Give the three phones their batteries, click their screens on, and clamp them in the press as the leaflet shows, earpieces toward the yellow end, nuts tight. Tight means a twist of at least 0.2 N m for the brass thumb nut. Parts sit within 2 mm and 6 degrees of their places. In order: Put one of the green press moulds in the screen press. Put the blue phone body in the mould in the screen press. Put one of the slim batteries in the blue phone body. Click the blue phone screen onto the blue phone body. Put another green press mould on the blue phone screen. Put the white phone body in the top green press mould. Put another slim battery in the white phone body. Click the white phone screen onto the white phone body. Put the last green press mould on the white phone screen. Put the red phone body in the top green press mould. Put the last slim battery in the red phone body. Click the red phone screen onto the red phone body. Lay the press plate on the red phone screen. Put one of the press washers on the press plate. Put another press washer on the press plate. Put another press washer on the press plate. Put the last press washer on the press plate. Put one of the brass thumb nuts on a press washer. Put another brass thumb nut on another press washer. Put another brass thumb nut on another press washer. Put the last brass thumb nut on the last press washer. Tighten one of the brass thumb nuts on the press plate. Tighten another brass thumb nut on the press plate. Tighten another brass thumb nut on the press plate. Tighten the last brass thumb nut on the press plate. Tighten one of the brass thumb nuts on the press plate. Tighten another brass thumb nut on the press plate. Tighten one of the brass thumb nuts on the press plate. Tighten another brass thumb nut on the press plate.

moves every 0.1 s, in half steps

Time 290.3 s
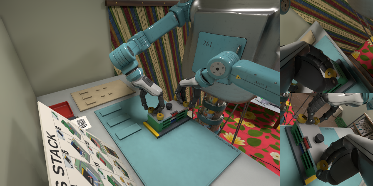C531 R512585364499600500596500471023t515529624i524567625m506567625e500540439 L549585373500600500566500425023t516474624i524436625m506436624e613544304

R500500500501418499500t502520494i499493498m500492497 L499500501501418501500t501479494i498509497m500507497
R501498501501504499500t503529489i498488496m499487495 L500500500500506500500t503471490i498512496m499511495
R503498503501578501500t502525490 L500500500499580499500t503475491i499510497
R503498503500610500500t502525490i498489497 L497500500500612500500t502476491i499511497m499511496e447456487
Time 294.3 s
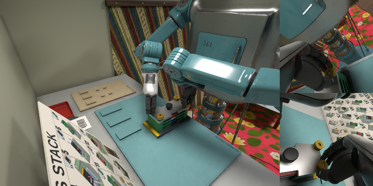C531 R512585364500600500485500401019t515531624i523565625m506564625e506555457 L549585373500600500436500423019t515470624i524436625m507436625e586536314

Rt500499500i500501500m500501500 Lt500501500i500499500m500499500
Ri500501500 Lt500501500m500499500
Rt500499500i500502500m500502500 Lt500502500i500498500m500498500
Rt500498500i500503500m500503500 Lt500502500i500498500m500498500
Lt500503500i500497500m500497500
Ri500500499m500501500 Li500498500
R500500500500496500500t500498500i500499500 L500500500500498500500
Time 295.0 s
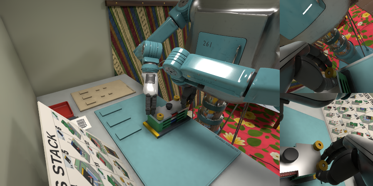C531 R512585364500600500485500401026t515527624i524569625m506568625e506555457 L549585373500600500436500423027t515474624i524432625m507432625e586536314

R500500500501460499500t500498500 L500500500500462500500
R500500500501414499500t500498500m500501500 L500500503500414500500i500499500
R500498497500388500500i500501500 L501500501500388500500
R499498499499384499500 L503498500501384501500
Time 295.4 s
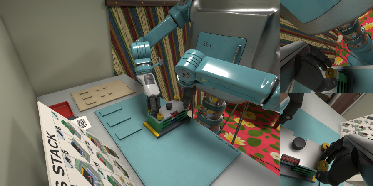C531 R512585364499600501536501407028t515525624i524568625m506568625e501549455 L548585373500600499481499402028t515475624i524432625m507432625e597539308

R497498500499384499500 L501498501501384501500
R499498499499382499500 L501500501501384501500i500499500e580524481
R504498498500382500500t500505500i500496500 L497500500501384501500t500495500i500504500m499504500e571546505
R501500499500384500500 L496500502501384501500i500504500m499498501
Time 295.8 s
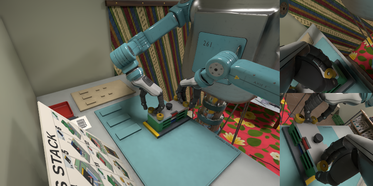C531 R512585364500600499594500466027t515526624i524568625m506568625e500540438 L549585373501600499561499421026t515474624i524432625m507434624e613544304

Ri500496500
R501498501503524500500i500499500m500499500 L500500500500524503500t500499500i500499500m500500501
R500500503501590501500t501512497i499495499m500494499 L500502500499590501500t501490497i499503499m500505498
R500500503500614500500t503523492i499490497m500489497 L497500500500612500500t502481494i499508498m499510497e443458489
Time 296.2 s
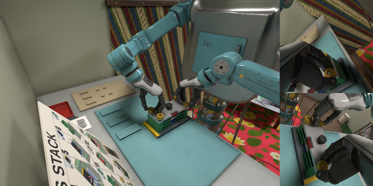C531 R512585364499600500593501464021t514530624i524565625m506567625e501540438 L549585373500600499560499420021t515471624i524435625m507434625e613544304

R501500501500618500500t503524491i498489496m500489496 L497498500501616499500t502477491i499510497m499511495
R503500500499616499500t503522492i498488496 L496496502501618499500t500478492m499509497
R501498499499614499500t502514496i499493498m499494498e516536563 L496496502500620500500t499486496i499505499m500506498
R503498497499616499500t501503499i500499500m500499500 L496496504501620501500t499497500i499501500m500501500
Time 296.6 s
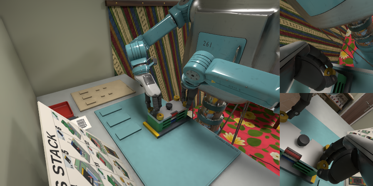C531 R512585364499600501535501406017t514532624i524564625m507565624e500548456 L549585373500600499480499402017t518469624i524437624m506436625e597539308

R503498497499596499500t500499500i500501500m500501500 L496496504503596500500t499501500i500499500m500499500
R501498499499514499500t500499500i500502500m500502500 L497496503501514499500t499502500i500498500m500498500
R500500500500430500500t501499500i500503500m500502500 L500498503500432500500m500498500
R497502500500392500500m500502500 L503500500499394501500
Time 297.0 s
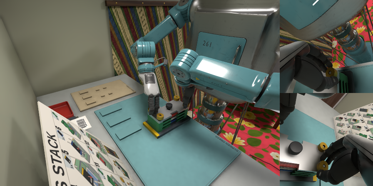C531 R512585364500600501520501402022t514529624i524566625m506567625e501549457 L548585373500600500466500406023t518473624i524435625m506434625e593539310

R497500500500384500500i500501500 L503500500500386500500
R497498500501382499500m500499500 L501500501500384500500
R499498499501382499500t501501501m500500501 L501500501501384501500t498500500m501501501
R503500500501382499500t501502500 L499500501501384501500t498497500i500499501m500499501e565544505
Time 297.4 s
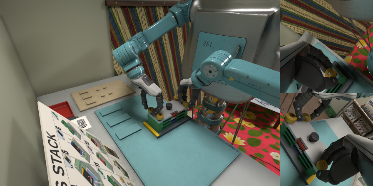C531 R512585364499600500586501450023t514529624i524567625m506566625e499541442 L549585373500600499547499412023t517473624i524435625m506435625e611542304

R500500500501386499500t502511497i499495499m500497499 L500500503501388501500t499487496i499504499m500504498
R500498500501450499500t502520493i498490498m500491497 L499498501501452501500t502477492i499510497m499510495
R503498500500540500500t502523492i498489497m500489496 L500500503501542501500t503475492i499511497m499510496
R503498503500598500500t501522492 L499500501499598499500t503478493i499508498
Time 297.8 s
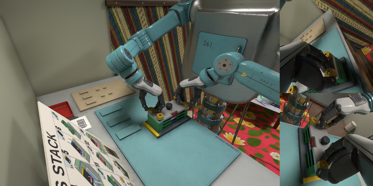C531 R512585364499600500598501479018t516532624i523565625m506565624e501538434 L549585373500600500572500431018t515469624i524437624m506437624e615546305

R503498503500616500500m499492497 L499498501500614500500
R503498500501616499500t501519493i499492498m499493497 L497498503501618499500t502481494i499507498m500507498e424476515
R504498498499614499500t501518494e507536579 L497498503501618499500t501483494i499506498m500506498
R504498498499614499500t501510497i500496499m500496499e527552554 L497498503501620499500t500490497i499504499m500504499
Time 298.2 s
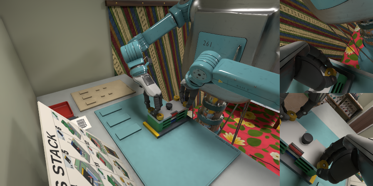C531 R512585364499600501550501413017t516532624i524564625m506565624e499546453 L549585373500600499498499400018t517469624i524437625m506437624e601540306

R503498497499616499500t500501500i500499500m501500500 L499498504501620499500t499499500i500501500m500500499
R501498496499582499500t500499500i500501500m501501500 L500498503501584499500t499501500i500499500m500499500
R501498499499496499500i499502500m500502500 L500498503500496500500t499501500i500499500m500498500
R500500500501420501500t501500499i500503500m500502500 L501500501500422500500t499501499i500498499m500497500
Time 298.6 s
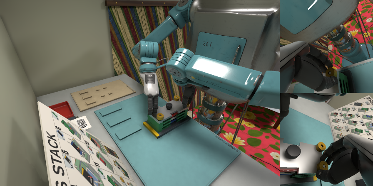C531 R513585364500600500506500400022t515529624i524565625m506566625e503552457 L548585373500600500453500412022t517472624i524435625m506436624e590538312

R497500500501390501500i500502500 L503500500500390500500i500498500m500498500
R497500500500384500500i500499500 L503500500500386500500
R497500500499382499500i500499500m500499500 L501500501501386501500i500500501
R500500500501382499500t499501501m500499501 L501500501501384501500t499501501m501500501
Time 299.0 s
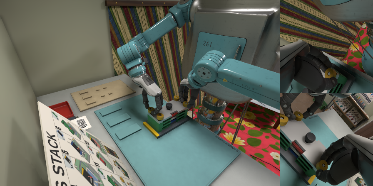C531 R512585364499600500576500436022t516529624i524567625m506566624e499543447 L549585373500600499531499405024t516473624i524433625m506436624e608541304

R501500499501382499500t500502500m500501500 L499500501501384501500i500504501m500497502e560544508
R500500500501392499500t501514496i499494499m500494498 L499500501503394500500t500495499i500502499m500501500
R501498501501468499500t502526490i498487496m500488495 L500500500501468501500t501481495i499508497m500509497
R501498501503556500500t502526490i498487496m500488495 L500500500500556500500t503472490i498512495m499514494
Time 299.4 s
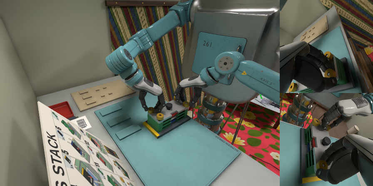C531 R512585363500600500600500491018t516531624i523565625m506564624e502537430 L549585374500600500580500440019t516471624i523437624m506435625e616548306

R503500503501602501500t502524491m499490496 L497500500499604499500t502476492i499511497
R501500501500614500500t502522492i499490497 L496500499500616500500t501478493i499509498m499511496
R501500501499616499500t503520493i499491498m499491497 L496500499500618500500t499479493i499507498m500509497
R503498500499616499500t503519494i499492498m500492498 L494500500500618500500t498481493i499506498m500508497
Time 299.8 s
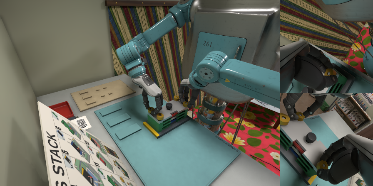C531 R512585364499600500563501423017t515532624i524564625m506564624e499545450 L549585373500600499514499401016t519469624i524439625m505437624e604539304

R503500500499614499500t501509498i499496499m500496499 L496500502501618499500t498491498i499503499m500504499
R504500498499614499500t500499500i500500499m500500499 L496498502501618499500t499500500i500501500m500500499
R501498499499566499500i500501500m500501500 L497498503500568500500t499501500i500500499m500499500
R500500500501476499500t501499500i500502500m500502500 L497500503500478500500t499502500i500499500m500498500
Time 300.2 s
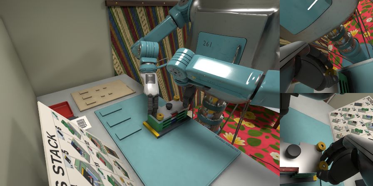C531 R512585364500600500498500400021t514529624i524565624m506565625e503551458 L549585373499600500446500416020t520471624i524437625m505436624e588537312

R500502500503410500500t501499500i500502500e476468481 L499500501500412500500t498502500i500499500m500498500
R499500499500388500500 L500500500500388500500i500499500
R497498500499384499500i500501500 L503500500501384499500
R497498500501384499500i500499500 L501500501503384500500
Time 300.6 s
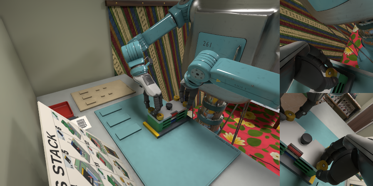C531 R512585364499600500565501424023t515528624i524567625m506566625e499544450 L549585373500600499515499401023t518473624i524435625m506435624e604540305

R500500500501384499500t500503501i500499501m501497501 L501500501501384501500t497499500i500502501m501501501e576544499
R501500499501382499500t500503499i500501500m501500500 L499500501500384500500t497492498i499501500
R500498500500404500500t501513496i499496499m500495498 L499500501501404501500t499481495i499506498m500506498
R500498500500488500500t502521492i499492497m500491495 L499500499501486501500t502472490i498511496m499512495
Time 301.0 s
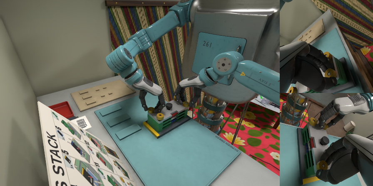C531 R512585364500600500600499493020t515530624i523566625m506565625e502536430 L549585373500600500581500441019t515471624i523437624m507436625e616549307

R501500501501570501500t502521492i499491497 L500500500500570500500t503476492i499509497m499510496e475468486
R501500501501608501500t502522492i499492498m500491497 L497500500499610499500t503479493
R503500503500616500500t502523492i499491498m499490497 L497500500500616500500t502482494i499508498m500508497
R504500501497618500500 L497500500500618500500t501483494i499506498m500506497
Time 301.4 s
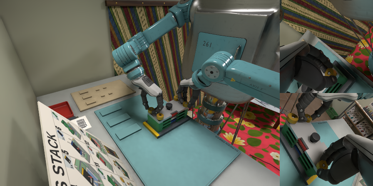C531 R512585364499600501576501435017t515532623i523564624m506564624e499543446 L549585373500600500531500405017t517470624i524438624m506437624e608542304

R504500501497616500500t502521493i499492498e518546573 L497498503500618500500t500485495m500505498
R504500498499616499500t502519494i499493498m500492497 L497498503500618497500t499486496i499506498m500504498
R503500497499616499500t502517494i499495498m500493497e538552521 L499498501500618497500t498486496
R501498499497584500500t502515495i499496499m500494498 L499498501501586499500i499506499
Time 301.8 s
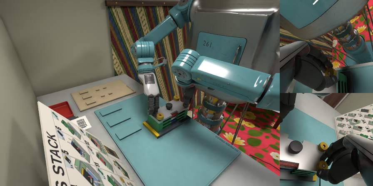C531 R512585364500600501502501400017t515531624i524564624m506564624e503552457 L549585373500600500449500414018t518470624i524437624m506437624e589538312

R501498499497538500500 L499498501500540500500
hold
Lt498488496
Rt502513496m500494498 Lt498489497i499506498m500504499
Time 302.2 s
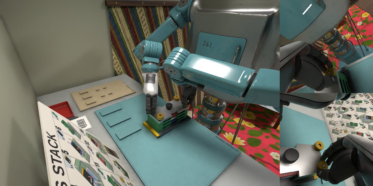C531 R512585364500600500485500401018t515531624i523565625m506565625e505555457 L549585373499600500436499424018t517469624i524437625m506436624e586537315

Rt501506498i500498499m500497499 Lt499495499i499503499m500502499
Rt500499500i500501500m500501500 Lt500501500i500499500m500499500
Rt500499500
Rt500499500i500502500m500502500 Lt500501500i500498500m500498500
Rt500499500i500503500m500502500 Lt500502500i500498500m500498500
Ri500501500m500502500 Li500497500m500498500
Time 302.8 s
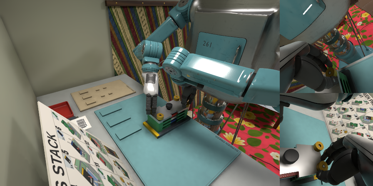C531 R513585364500600500485500401024t514528624i524567625m506567625e505555457 L548584373499600500435500424024t518472624i524434625m506434624e585537315

Ri500499500m500501500 Lt499502500i500498500m500499500
L500500500501498499500
R500502500501466501500i500499500 L500500500500466500500t498502500i500499500m500499500
R499502501501420501500 L500502500500422500500
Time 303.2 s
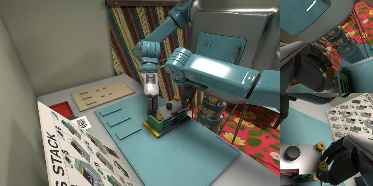C531 R513585364499600500503501400024t514528624i523566625m506568625e504553457 L548584373500600500449499414027t517474624i524432625m506433624e587537314

R496500502500394500500 L501500499500394500500m500498501
R496498502501386499500t501498500i500501500 L501500499500384500500t499501500
R497498500500384497500 L501500501501384501500
R499500499500384497500 L501500501501384501500
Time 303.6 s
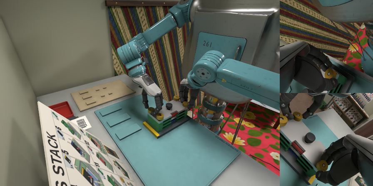C531 R512585364500600500575500434025t515526624i524567625m506566624e499544449 L549585373500600499529499404028t516475624i524431625m507433625e605541305

R500500500500384500500t500504501i500502501m501501501 L497500500501384501500t499495500i500504500m500504500
R500500500500382500500t501506499i500499500m501500500 L496500502501384501500m500499500
R499500499500418500500t502517496i499493499m500493498 L499498501501418501500i500505500m500499500
R500500500501506501500t503526490i499486496m499486495 L500498503500504503500t501496499i499501500m500502500
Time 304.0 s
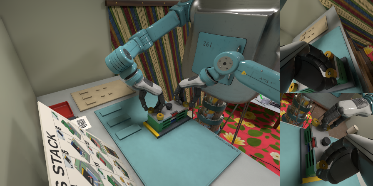C531 R512585363500600499600500493019t516531624i523565625m506565624e502536430 L549584373500600500581500441022t514472625i524436625m507433625e616547306

R501500501501580501500 L500502503499580501500t502488497i499504499m499506499
R502500504500612500500 L497502500500612500500t502481494i499507498m499510497e450456490
R501500501500616500500t502521492i498491497m500490496 L496498499501618499500
R503500500500616500500t502520493i498491498m500491497 L496498499500618500500t499481494i499507498m500508497
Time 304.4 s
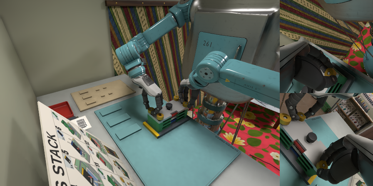C531 R512585364499600501566501425017t516532624i524564624m506564624e499544447 L549585373500600499516499401017t518469624i524437625m506436625e607540304

R503500500499616499500t501514496i499494499m500493498e515542567 L496498502501618501500t498487496i499505498m500506498
R503500500499616499500t500505498i500498499m500498499 L496498502503618500500t499496499i500502499m500502499
R501500499497606500500t500500499i501500500m500501500 L496498502501608499500t500501500i500499500m500499500
R501500499497532500500t501500500i500502500m500501500 L497498503500534500500t499501500i500499500m500499500
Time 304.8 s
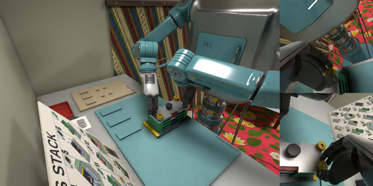C531 R512585364500600500497500400020t514529624i524565625m506565625e503552457 L548585373500600500444500417020t519471624i524436625m506435625e589537312

R500500500500444500500t501499500i500502500m500502500 L500498503500446500500t499502500i500498500m500498500
R497500500501396501500i500502500e475462474 L500500500500396500500
R497500500500386500500 L501500499500386500500t499500500m500498500
R500500500499384499500 L501500501500384500500
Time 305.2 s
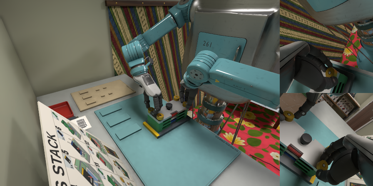C531 R512585364499600500563501423023t516529624i524567625m506567625e499546453 L548585373500600499513499401024t518473624i524434625m506434625e601539306

R499498499499384499500t500499501i499501501m501501501 L503500503501386501500t497500500i500499500e580526483
R499500499501382499500t499502501i499497501 L499500501501384501500i500501501m500500501e571548505
R500500500501382501500 L499500501501384501500t499488497i499504499m500503499
R500498500501434501500t500505499i500497499m500497499 Lt502478493i498510497m500509496
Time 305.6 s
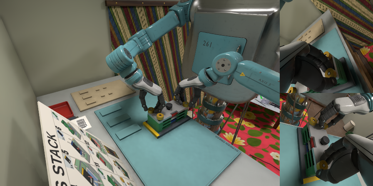C531 R512585363500600499600500493022t515529625i524566626m507568626e502537432 L549585373500600500581500441020t514471624i524436625m506436625e616547306

R501500501501526501500t501515495i499493497m499492497 L500498500500524500500t503473490i498511496m499511495
R500502503501590501500t502520493i499491497m499490496 L499500501499592499500t503477492i499509497
R500500503500612500500t502517494i499493498m500493498 L496498502500614500500t502481494i499508498m500509497e443460491
R501500501500616500500 L497498500501616501500t502479493
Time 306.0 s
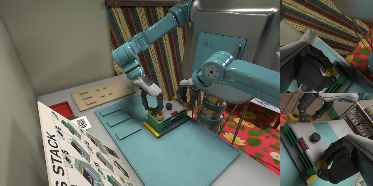C531 R512585364499600501577501437018t515532624i524565625m506565625e499542443 L549585373500600499532499405017t516469624i524437624m506437624e610542304

R503500500499618499500t502515495i499492498 L499498501500616500500t501480493m500507498
R503500500499616499500t502510498i499495499m500495499e524550563 L497498503500618500500t500487496i499505498m500505498
R503500500499616499500t501503500i500499500m500499500 L497498503501618499500t500497499i500502499m500502499
R501498499497596500500t501500500i500501500m500501500 L499498501501596499500t499501500i500500499m500500499
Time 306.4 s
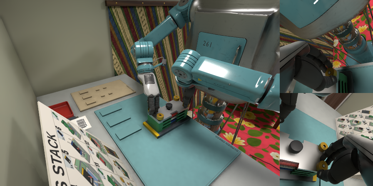C531 R512585364500600501505501400020t513530624i524564625m507566625e503551457 L548585373500600501452500412019t517470624i524436625m506436624e592538310

R500500500499514501500t501500500i500502500m500501500 L500498503499514499500t499502500i500499500m500499500
R500500500501432501500t501499499i500503500m500502499e483476490 L501500501497434500500t499502500i500498500m500498500
R499500499501392501500 L503500500500394500500
R499500499499384499500 L503500500500386500500
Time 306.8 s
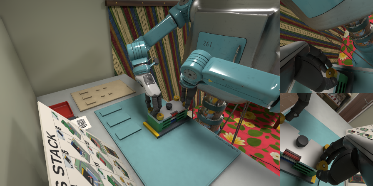C531 R512585364499600501550501413024t514529624i524567625m507568624e501549455 L548585373500600499496499400024t516473624i524434624m506435624e598539308

R497498500499384499500i500499500 L503500500500384500500i500501500
R500500500500384500500t501500501m500501501 L501500501501384501500t499499500i500499501m500500501
R501500499500384500500t501502501i499496500m500502501 L500500500501384501500t499500500i500502501m500502501e565544505
R500500500500386500500t501500500i499500500m500501501 L500502503501388501500i500503501m500498501
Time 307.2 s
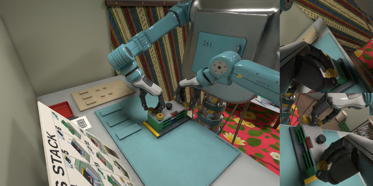C531 R512585364500600499598500479023t515529624i524566625m507568625e501540437 L549585373500600499572499430023t515473624i524434625m506435625e614545304

R500498500501450501500t501511497i499495499m500495499 L499500501501450501500t500493498i499502499m500502499
R500500500501542501500t502520493i499491497m499490497 L500500500500540500500t502482495i499506498m500507497
R500502503501598501500t502525491i499488496m499488495 L499502499499598499500t503473491i498510496m499512495
R500500503500614500500t503523492m499491497 L497500500500614500500t501479493i499509497m499510496
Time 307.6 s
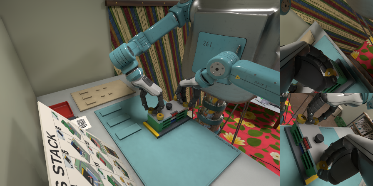C531 R512585364499600500587501451017t513532623i524564624m506565624e501541439 L549585373500600499548499412017t518469624i523437624m506437624e612543304

R501500501500616500500t505521493 L497498500501618499500t500478492i499509497
R503500500499616499500t506520493i498490497m500491497 L497498500501618499500t498479493
R501500499499616499500t504511497i499495499m500495498 L496498502501618499500t499488497i499504499m500505499
R501500499499616499500t501501500i499500500m500499500 L496498502500618500500t500499500i499500500m500501500
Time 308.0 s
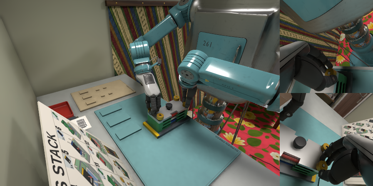C531 R512585364499600501521501402017t510532623i525564625m506565624e501549456 L549585373500600500467500406018t519469624i523436625m505437625e596538308

R501498499499582499500t502499500i500501500m500501500 L497498503500584500500t500501500i500499500m500499500
R501500499499496499500t502498500i500502500m500502500 L499500501500498500500t499502500i500499500m500498500
R500502500500420500500i500502500 L501500501500422500500
R497502500500390500500m500501500 L503500500500390500500m500499500
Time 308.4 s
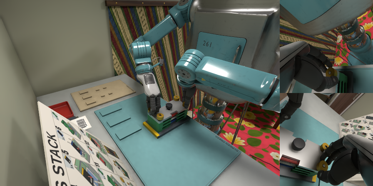C531 R512585364499600500534500406022t512529624i525566625m506567625e501549457 L548585373500600499480499402022t519472624i523434625m505435625e594538309

R497498500500384500500m500501500 L501500501501386499500
R500498500501384499500i500499500m500499500 L501500501503384500500t499500499
R499498499501384499500t503501501i499499501m501499501 L503500503501384501500t496501500i500498500m501501501e579538493
R501500499501382499500t503502501i499497501m501502501 L500500503501386501500t497496499i500501500m501500500e566558517
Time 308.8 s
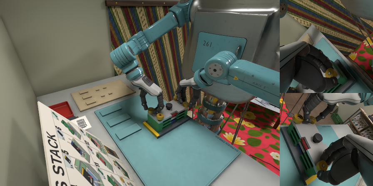C531 R512585364500600500593500463022t513529624i524566626m506567625e499541441 L549585373500600499560499420024t516473624i523434625m506435625e611543304

R500500500500394500500t503503500i499499500m500499500 L499500501501394501500t499484496i499507498m500506498
R500498500500470500500t502514496i499494498m500493498 L500500500500468500500t503473491i499513496m499511495
R500500500501556501500t502521492i499491496m499490496 L500500500500556500500t504472489i499512496m499512495
R500500503501604501500t500518494i499493498m500493497 L499500501499604499500t504475491i499511497
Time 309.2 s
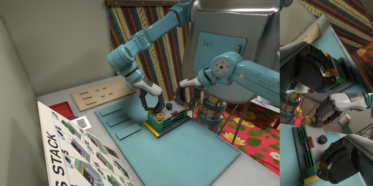C531 R512585364500600500594501466017t513532624i524564625m506565625e501538435 L549585373500600499562500421017t516469623i524437624m505437624e615546305

R501500501500616500500t501511497i499495499m500495498 L499500501500616500500t502477492i498510497m500510496
R503500500499616499500t505511497m500492498 L499500501501618499500t501478492i498509497m500509496e422478518
R501500499499616499500t507513497i499495499e511542575 L499500501501618499500t500480493i499508497m500507497
R500500497500616500500t509514496m499491497e531554550 L499500501501618499500t499483495i499507498m501506498
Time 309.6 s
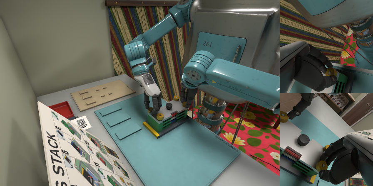C531 R512585364499600501537501407017t509532623i525564625m506564625e500546454 L548585373499600500482500402018t518469624i524436625m505438624e600540307

R503500500500616500500t510513497m499494498 L499498501499618499500t498484495m501505498
R503498500497592500500t511510498i498496499m500496499 L500498503499592499500t497485495
R504498498499548499500t511508498i498496499m500498499 L501498501499548499500t495486496m500505498
Rt510506499i498497499 Lt495487496m500504499
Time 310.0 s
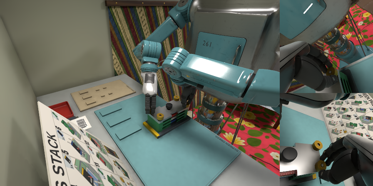C531 R511584364500600500485500401017t510532624i524565626m506563624e505554457 L548585373500600500436500423018t519469624i523435625m506438624e586537315

Rt509505499m500499499 Li499508498m500503499
R507500498500500500500i499496499 Lt495488496
hold
Rt509506499i499495499
Rt509507498 Lt494489497
Rm500499500
Li499507498m500503499
